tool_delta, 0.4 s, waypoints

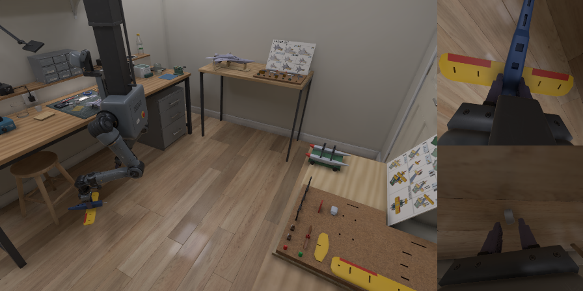R -942 1457 1851, -41 91 9, -23 -1 -97, 36. L -862 1270 1183, 0 100 0, -28 0 96, 32. Base. Camera 1534, 1 55 84, 100 -1 0

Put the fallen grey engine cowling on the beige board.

R500499542501500499500 L500500500500500500490 B500500500
